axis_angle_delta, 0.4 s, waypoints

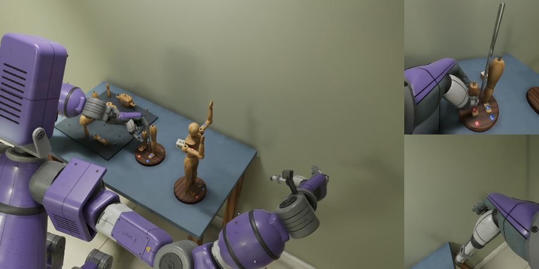R 311 -695 359, 67 47 -57, 57 -82 0, 96, tips 15 -12 123, 21 106 124, 4 106 125, -13 107 122. L 514 -149 88, -15 -57 -81, -97 25 0, 6, tips 15 -32 124, 16 -61 125, 7 -45 62, -10 -43 56. Base. Camera -340 -616 1094, 68 19 -71, 33 -94 6

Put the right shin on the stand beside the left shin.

right position: 0.0 0.0 0.0; index: 0.0 0.0 0.0; ring: 0.0 0.0 0.0
left position: -0.1 0.0 -0.8; rotation: 0.00 -0.01 1.00 1.6; gripper: 0.0; thumb: 0.1 -1.4 -0.4; index: 0.2 1.4 -0.5; middle: 0.0 0.0 0.0; ring: 0.0 0.0 0.0
base: 0.0 0.0 0.0
